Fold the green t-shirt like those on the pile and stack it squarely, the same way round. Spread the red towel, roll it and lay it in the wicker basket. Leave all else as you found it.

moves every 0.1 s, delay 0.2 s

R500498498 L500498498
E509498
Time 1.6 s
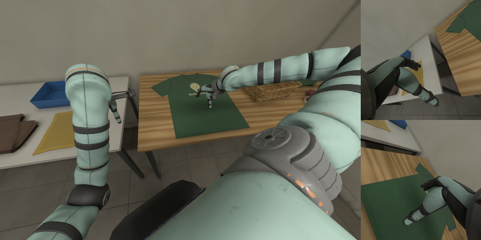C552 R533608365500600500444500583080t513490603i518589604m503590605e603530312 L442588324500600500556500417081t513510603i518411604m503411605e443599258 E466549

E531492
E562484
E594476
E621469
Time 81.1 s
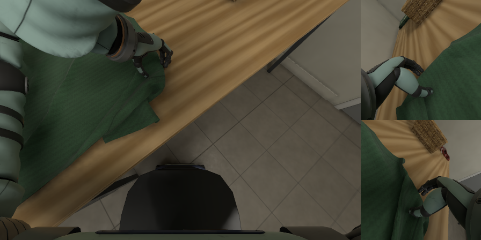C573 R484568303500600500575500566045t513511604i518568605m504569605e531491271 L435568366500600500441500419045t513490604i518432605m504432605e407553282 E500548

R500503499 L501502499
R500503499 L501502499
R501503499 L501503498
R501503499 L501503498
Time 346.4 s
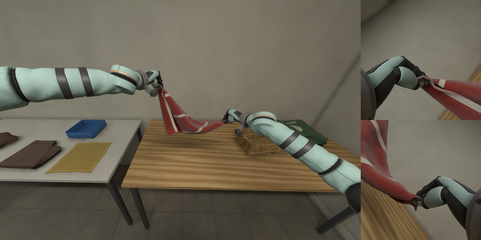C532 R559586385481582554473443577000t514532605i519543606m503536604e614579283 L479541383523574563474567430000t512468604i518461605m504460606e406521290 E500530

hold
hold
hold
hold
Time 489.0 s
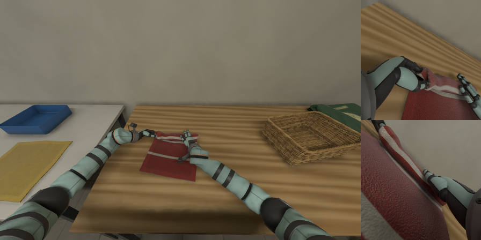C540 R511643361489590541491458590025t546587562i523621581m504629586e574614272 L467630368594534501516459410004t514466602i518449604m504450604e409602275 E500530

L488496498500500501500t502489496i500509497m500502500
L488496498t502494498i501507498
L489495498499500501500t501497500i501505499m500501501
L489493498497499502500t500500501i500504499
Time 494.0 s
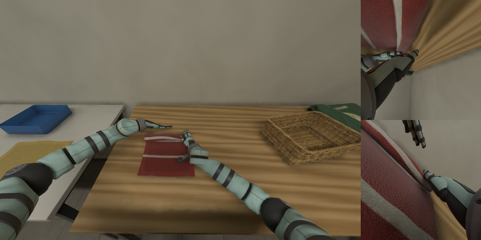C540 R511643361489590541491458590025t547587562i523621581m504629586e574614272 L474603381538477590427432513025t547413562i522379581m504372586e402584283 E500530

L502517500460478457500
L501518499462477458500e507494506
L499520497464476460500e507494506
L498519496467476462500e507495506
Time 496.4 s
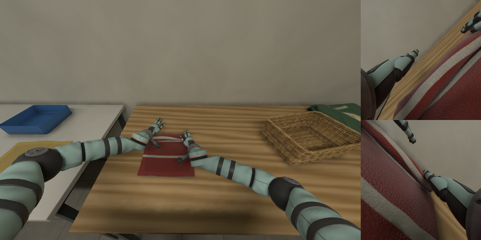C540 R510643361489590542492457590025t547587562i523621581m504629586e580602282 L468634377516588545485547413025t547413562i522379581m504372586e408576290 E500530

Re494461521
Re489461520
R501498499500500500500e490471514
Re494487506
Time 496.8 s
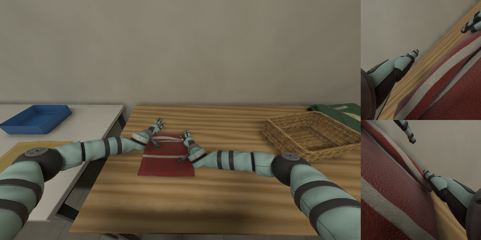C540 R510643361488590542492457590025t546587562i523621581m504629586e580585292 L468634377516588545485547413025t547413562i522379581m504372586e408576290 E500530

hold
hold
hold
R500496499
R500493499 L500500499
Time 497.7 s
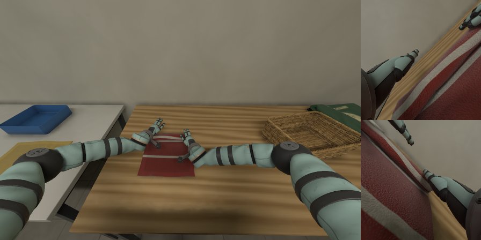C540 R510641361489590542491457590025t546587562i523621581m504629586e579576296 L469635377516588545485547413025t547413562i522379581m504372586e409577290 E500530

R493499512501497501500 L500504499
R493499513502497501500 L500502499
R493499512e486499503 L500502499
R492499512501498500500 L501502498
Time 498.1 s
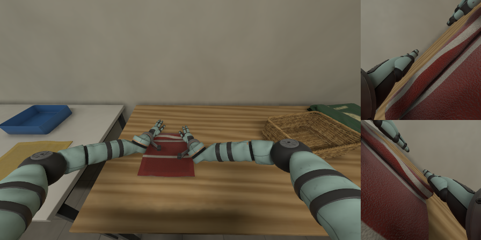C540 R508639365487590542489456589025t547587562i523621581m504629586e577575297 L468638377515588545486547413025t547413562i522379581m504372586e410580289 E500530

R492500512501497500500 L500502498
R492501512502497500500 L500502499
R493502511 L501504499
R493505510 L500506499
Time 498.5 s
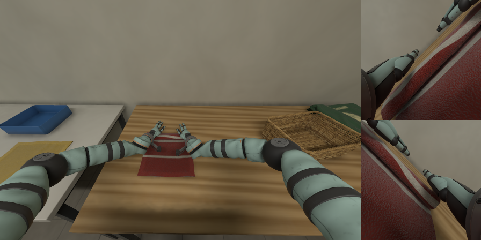C540 R505639371485589543485455588025t546587562i523621581m504629586e571575298 L468640377515588545486547413025t547413562i522379581m504372586e410581289 E500530

R495509507 L500508499
R497511504 L501509499
R499508501 L501506499
R500504499 L500503499e504501502
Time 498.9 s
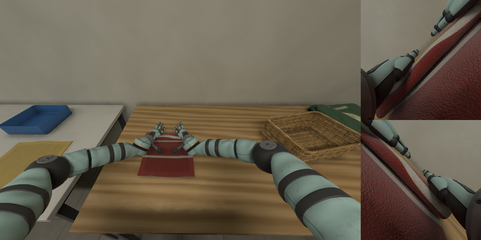C540 R502643376485588544484454587025t546587562i523621581m504629586e565578298 L468643377515588545486547413025t547413562i522379581m504372586e411584288 E500530

R500502499
hold
hold
hold
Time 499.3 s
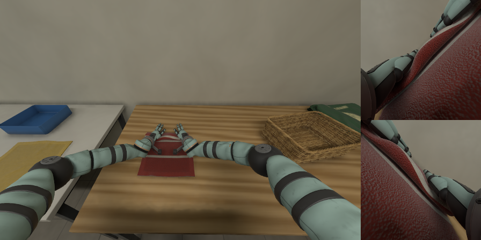C540 R501645377484588544484454587025t546587562i523621581m504629586e563581297 L468645377515588545486547413025t547413562i522379581m504372586e412584288 E500530

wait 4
R500499496 L500498496
R500498493 L500498493
R501498490e504498500 L501498490t499500500
R501498488501499500500e506498500 L501498488
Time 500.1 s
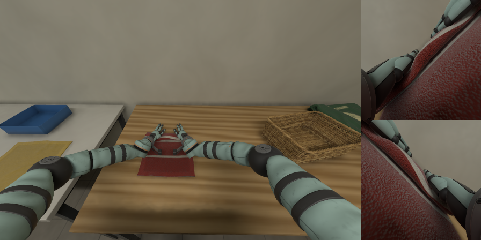C540 R501646376484588544484454587025t546587562i523621581m504629586e563581297 L468645376515588545486547413025t547413562i522379581m504372586e412584288 E500530

R501497487 L501498487
R501497486 L500497487t499499500
R501497487500500501500 L500497487t497499500
R500498487 L501498487
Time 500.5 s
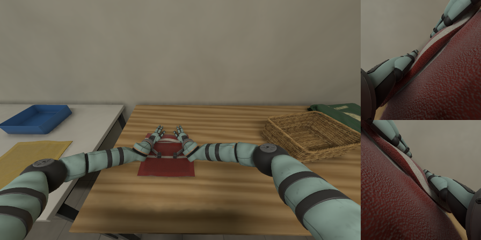C540 R501645371484588545484453587025t546587562i523621581m504629586e566580297 L469645371515588545486547413025t546413562i522379581m504372586e409585286 E500530

R501498487 L500498487
R501498487t499500499 L500498487t498500500
R500498487t498501499 L501497488501501500500t499500500
R501498488e503499500 L501498488t501500500
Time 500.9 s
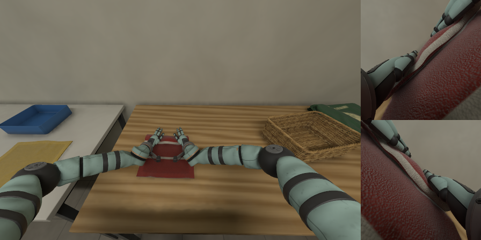C540 R501645366483588545484453587025t546587562i523621581m504629586e570581296 L468645365515588545486547413024t543412562i522379581m504372586e405585284 E500530

R501498488t496501500 L500498487t504501500e496498498
R500497487t497501501 L501497487t504501500
R500497487t500500501 L501497487t504501500
R501498488t502500501 L500498488t502500500
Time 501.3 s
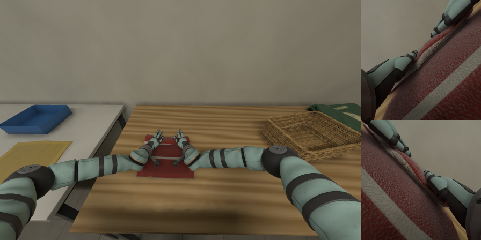C540 R501645360483588545484453587024t543588562i523621581m504629586e573581296 L469644360516588545485548413024t544412562i522379581m504372586e402586282 E500530

R501498490t504499500 L500498490
R500498493 L501499493
R500498496 L501498496
hold
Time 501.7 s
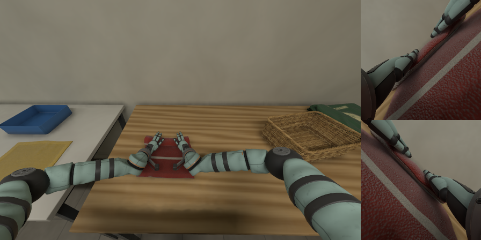C540 R501644356483588545484453587024t546588562i523621581m504629586e575582295 L469644356516588545485547413025t547413562i522379581m504372586e400586280 E500530

hold
L500499499
R500499498 Lt501500500
R500499496 L500498497
R501498494 L500498494
R501497491 L500498491
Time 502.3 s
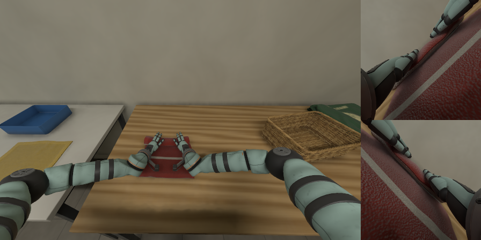C540 R501644355483588545484453587024t547587562i523621581m504629586e575582295 L469644355516588545485547413025t547413562i522379581m504372586e400586280 E500530

R501497489 L501497489t499500500
R500497488e502500499 L501497488
R500498488e501500500 L501498488t500500501
R501498488 L500498488t499499500
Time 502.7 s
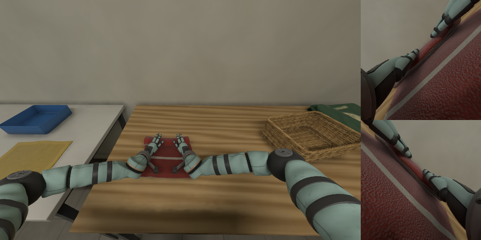C540 R501644352483588545484453587024t547587562i523621581m504629586e577583294 L469644352516588545485547413025t548413562i522379581m504372586e398587278 E500530

R501498488 L500498488t499499500
R500498488 L500497488t501500500
R500498488 L501497488e498498499
R501497488 L501497488
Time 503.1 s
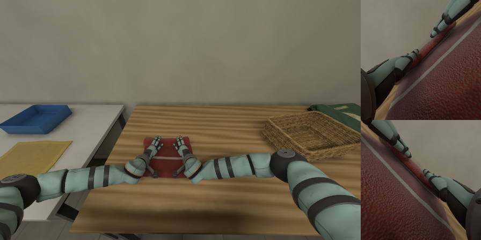C540 R501643347483588545484453587024t547587562i523621581m504629586e579583294 L469643347516588545485547413025t547413562i522379581m504372586e396587276 E500530

R501497488 L501498488
R500498488 L500498488t499500500
R500498489e500502499 L500498488
R501498488e501501499 L500498488t498499500
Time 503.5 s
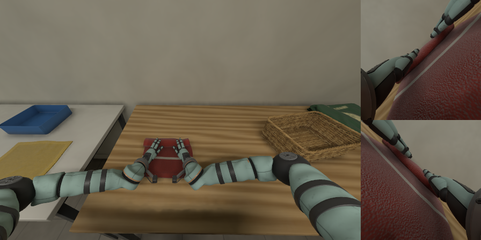C540 R501643342483588545484453587025t547587562i523621581m504629586e580585293 L469643342516588545485548413025t549413562i522379581m504372586e395587275 E500530

R501498488e501502499 L501497488
R500498491 L501498491499500501500t499500500
R500498493 L501498493t499500500
hold
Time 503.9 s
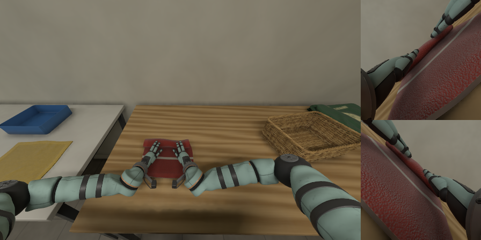C540 R502643337483588545484453587025t547587562i523621581m504629586e581586292 L469643337516588545485548413025t547413562i522379581m504372586e393588273 E500530

hold
hold
R500495499 L500495499
R500490501 L500491501
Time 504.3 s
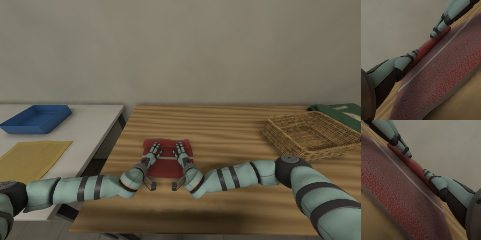C540 R501643336483588545484453587025t547587562i523621581m504629586e582586292 L469642336515588545485547413025t546413562i522379581m504372586e392588273 E500530

R500488508 L500489509
R499489515500501500500 L500489517
R498492521e492489507 L499492522501499499500e506491511
R497496524e490489507 L498495525
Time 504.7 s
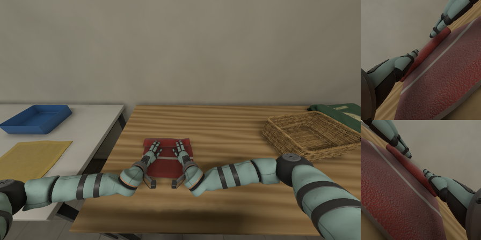C540 R501640337483588545484453587025t547587562i523621581m504629586e582585292 L469640337515588545485547413025t546413562i522379581m504372586e392586273 E500530

R496497524e489492506 L499497526
R497497524e489494505 L499498525
R499498524e490494505 L499498525
R500499524e489495504 L500498526
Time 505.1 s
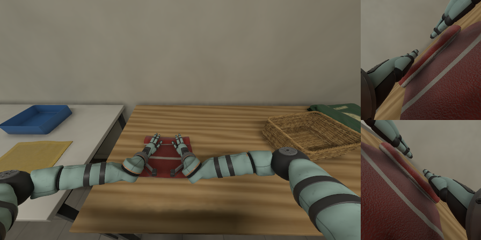C540 R500638348484588544485453587025t547587562i523621581m504629586e578581295 L468638348515588545486547413025t546413562i522379581m504372586e395583278 E500530

R500500525e488497503 L501501525
R500503524e486499503 L500504524
R501510520 L500510520
R501515515 L500515514
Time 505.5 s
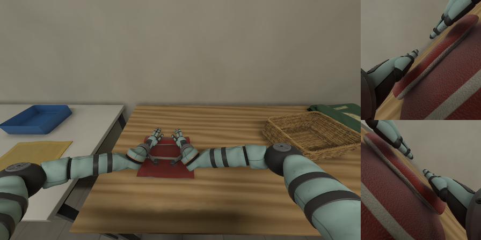C540 R499639359484588544485453587025t547587562i523621581m504629586e573579297 L468639360515588545486547413025t546413562i522379581m504372586e400582282 E500530

R501513507 L500513507
R500508500 L501508501
R501504498 L501503498
Lt501500500
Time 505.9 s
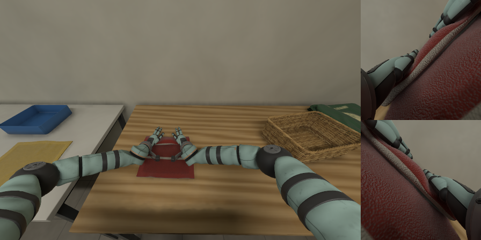C540 R499644366484588544485453587025t547587562i523621581m504629586e569581296 L467645367516588545486547413025t546413562i522379581m504372586e405585284 E500530

R500499499 L500499499
hold
hold
hold
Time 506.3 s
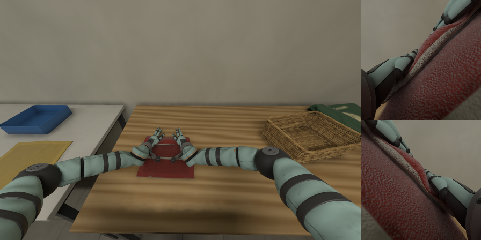C540 R499646366484588545485453587025t547587562i523621581m504629586e568582296 L468646367515588545486547413025t547413562i522379581m504372586e406586284 E500530

R500499497t499500501 L500499497t499500501
R500499494 L500499494
R501499491t500499501 L500498491
R501498489t501499500 L501498489t501500500
R501498488t501499500e503500500 L501498488
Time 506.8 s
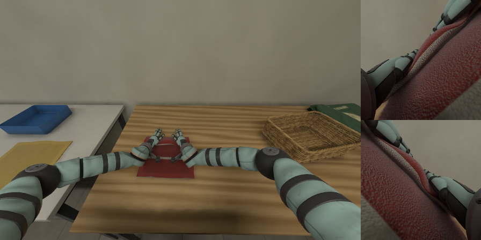C540 R499646365484588545485453587025t546587563i523621581m504629586e569583296 L467646366515588545486547413025t547413563i522379581m504372586e405586283 E500530

R501499488t501500500e502499500 L500498488
R500499488 L500499488
R500498488 L501499488t499499500
R501498488 L501498488t498499500
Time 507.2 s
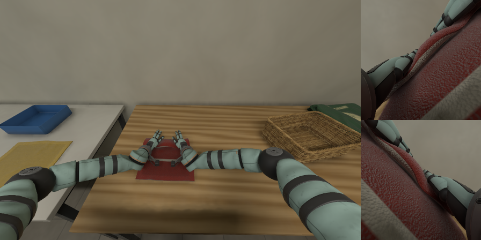C540 R499646360484588545485453587025t547587563i523621581m504629586e571583295 L467646361515588545486547413025t548413563i522379581m504372586e402587281 E500530

R501499488 L500498488
R500499488t499500499 L500498488t501500500
R500498488 L501498488e497498499
R500499488 L501499489e497498499
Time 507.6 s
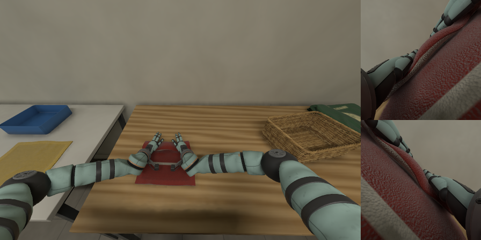C540 R499646356484588545485453587025t547587563i523621581m504629586e573584295 L467646356515588545486547413025t547413563i522379581m504372586e400588279 E500530

R500499488 L500499489t499500500
R501498489t500501500 L500499488t498499500
R501498489t499501500 L500498488t499500500
R501499490t500500501e501500500 L501498490t499500500
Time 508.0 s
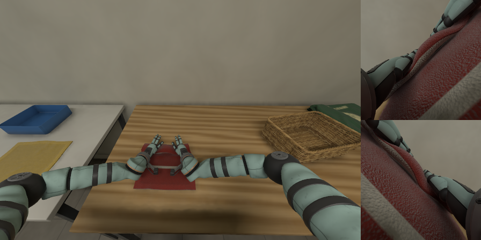C540 R499646351484588545485453587025t546587562i523621581m504629586e575586294 L468646352515588545486547413025t548413562i522379581m504372586e398588278 E500530

R500499493 L501499493
R500499496t501499501 Lt499500499
hold
Rt501500500
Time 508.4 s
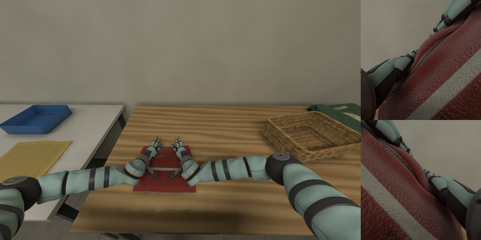C540 R499646347484588545485453587024t546588562i523621581m504629586e576586293 L468646348516588545486547413025t546413562i522379581m504372586e397589276 E500530

Lt501500500
L501498499
R500496499t501500500 L501496499t501500501
R501493499t500500499 L500493499t500500501
R501488499t501500500 L500488499t500500501
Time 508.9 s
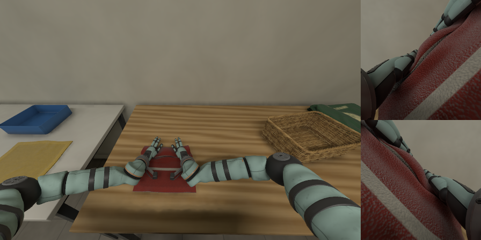C540 R499646347484588545485453587025t547587563i523621581m504629586e576586293 L468645348516588545486547413024t546412562i522379581m504372586e397589276 E500530

R500484499 L500483499499501500500
R501483499498499504500t499500500 L499483499497501496500
R503484500495499510500e512488501 L498485499495501490500t501500500
R505486500493499513500e515488500 L496486499493501487500
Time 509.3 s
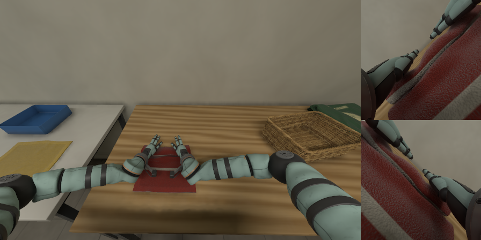C540 R499641346483588544485453587025t548587562i523621581m504629586e578584294 L468640347517588544486546413025t546413563i522379581m504372586e395586276 E500530

R507487499492499514500t498501500e518491498 L494486499492501486500
R508487499492499515500t499501500e520492496 L492487498492501485500
R508487499492498515500t499501500 L491487498492501485500t499499500
R509487498492498515500 L491487498492501486500
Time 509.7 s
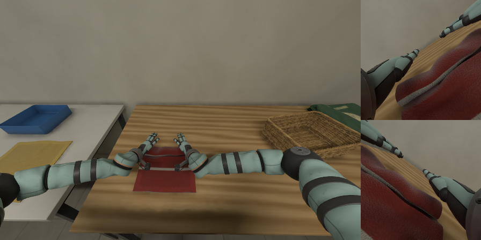C540 R501635346465587534492461592025t547587562i523621581m504629586e585579293 L466635347535587534493539408025t548413563i522379581m504372586e390580274 E500530

R509487498492499515500t501500500 L491488497492501486500
R509488498492499514500 L491488498492502485500
R508489499492499514500 L491489498492502485500
R507491499492499515500 L492489498492501485500
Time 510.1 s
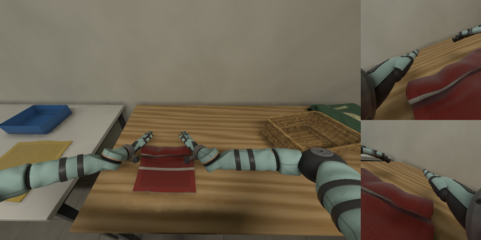C540 R504629346445581523498472596025t548587562i523621581m504629586e594577290 L462630346554581523499528404025t546413563i522379581m504372586e385575270 E500530

R507491499492499515500t499500500e512500492 L492490498492501485500
R508490499492499515500e511500493 L493491498493501486500
R507491499492499515500e510503492 L493491498492501486500
R507492499492499515500 L493491498492501485500
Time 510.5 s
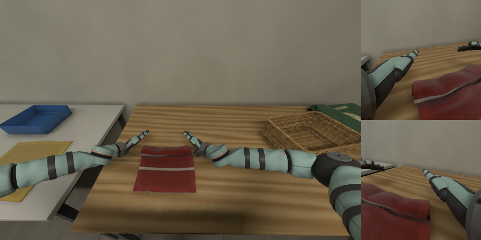C540 R506625345428569512501484599025t548587562i523621581m504629586e600577287 L459625345572568512502516401025t546413563i522379581m504372586e381572267 E500530

R507492499493498514500t498501500 L493492498492501485500
R506493498493499513500 L494494497493501487500
R505494498494499511500t501500500 L495494498494501489500
R504496499496499508500t501499500 L496496498496501492500
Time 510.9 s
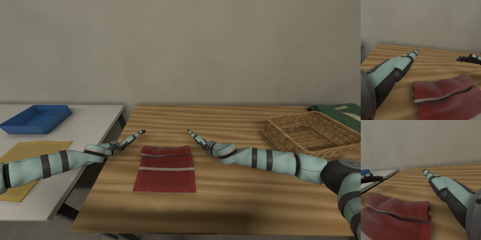C540 R509622345415552503501496600025t546588562i523621581m504629586e605578283 L456622345586552504503503400025t546413563i522379581m504372586e380570266 E500530

R502497499498500505500t501500500 L498497499498500496500
R501498499499500503500 L500498499499500498500
hold
hold
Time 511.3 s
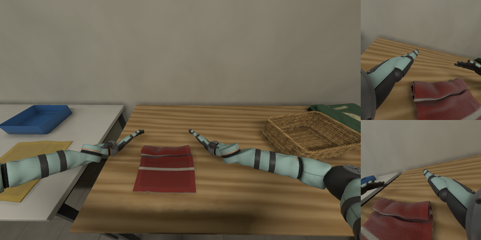C540 R510620344410543500501502600025t547587562i523621581m504629586e606581280 L455620344590543501502497400025t546413563i522379581m504372586e380569266 E500530

hold
L500498499
hold
Lt509506503i499504505m500502502
Lt519527516i498513513m500510509
Lt513552532i497522518m500519514
Lt485571537i496527517m500527514
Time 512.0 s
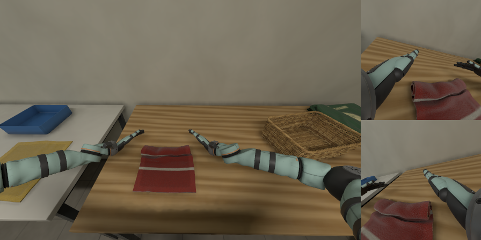C540 R510621345409542499501502600025t547587562i523621581m504629586e607581280 L455620344591542500502497400025t548414563i522380582m504372586e380569266 E500530

Lt451573527i497519511m500523510
Lt456547513m500516506
Lt470525500i500504502m500511502
Lt489512497
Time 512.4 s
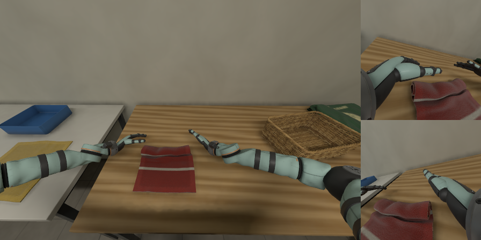C540 R510621345409542499501502600025t547587562i523621581m504629586e607581280 L455620344591542500502497400068t544483604i518407602m504399603e380569266 E500530

Lt494507498
Rt508493504i499496505m500498502
Rt519472517i497486513m500490509
Rt512447532i496477519m500476516
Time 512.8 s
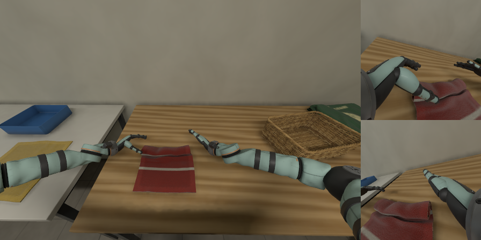C540 R510621345409542499501502600025t547587562i523621581m504629586e607581280 L455620344591542500502497400081t515509604i518411604m504410605e380569266 E500530

Rt483428537i496478515m500472515
Rt451427526i498482510m500473510
Rt454452511i499489505m500483504
Rt471474499
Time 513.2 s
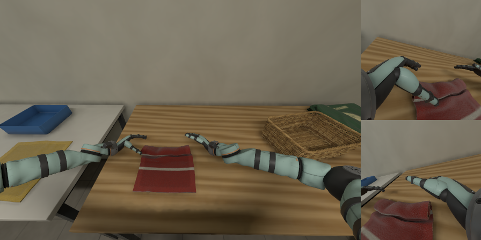C540 R510621345409542499501502600051t561540593i519600599m504607601e607581280 L455620344591542500502497400081t513510603i518411604m504410605e380569266 E500530

Rt490489497
Rt495501499i500497500m500496500 Lt500498501i500503501m500504501
R500499500t497507500i500495500m500495500 L501500499t500496501i500505501m500506500
R499501501501500500500t498507501i500497500m500495500 L502502500501500500500t500495501
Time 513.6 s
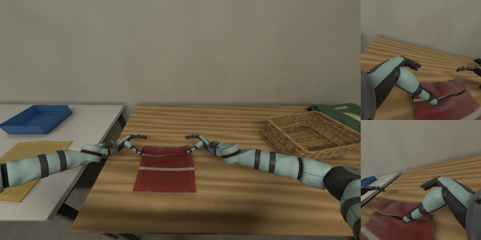C540 R510621345409542499501502600080t516492604i518587605m504590605e607581280 L455620344591542500502497400081t513510603i518411604m504410605e380569266 E500530

R498504503502500500500i500500499m500494500 L503504502503500500500t500495501i500505500m500505500
R497506504503500500500i500502498m500495500 L504506503503499500500i500504500m500504500
R497506503503500500500i500503498 L503508503503499500500t500497500
R498508502503501500500t500503500i500506498m500499500 L502509502504500500500t500497500
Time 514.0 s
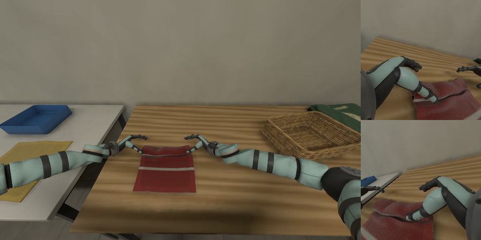C540 R509622346409542500500501600071t513498604i517579607m504584605e605583280 L455622345591542501502499400077t513506604i518417605m504416605e380571266 E500530

R499509501t500512501i500501500m500497500 L502509500503500500500
R501509500501500500500t500499500i500503498m500499500 L501509499t499501500i500502500m500502500
R501509499i500503498 L500509499t500493501i500507501m500504500
R500509499t500494499i500503498 L500509499t500498500i500501500m500501500
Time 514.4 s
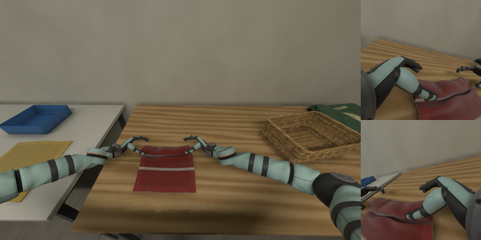C540 R508626347409542502501497600065t513502605i517580607m504580605e603589279 L456626346591542503502503400070t513502605i518420605m504419605e382578266 E500530

R500509499 L501509498t500492500i500504500m500502500
R500509499i501503498 L501509499t500503499i500496499m500498500
R501506499i501503498 L500506499e504510499
R501503499t500509501i500503499m500497500 L500503499e503507499
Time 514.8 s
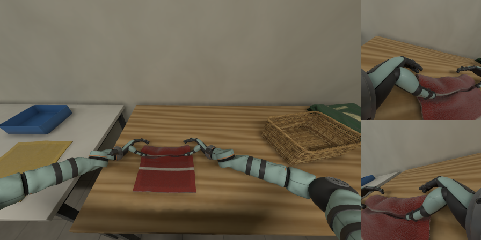C540 R508631347409542502501497600068t513499604i517579607m504580605e601593278 L456631346591542504502504400062t513498605i518424606m504422605e383581266 E500530

Rt500500501i500506498m499500500
Rt500498500i500504498
Ri500503498m500502500
hold
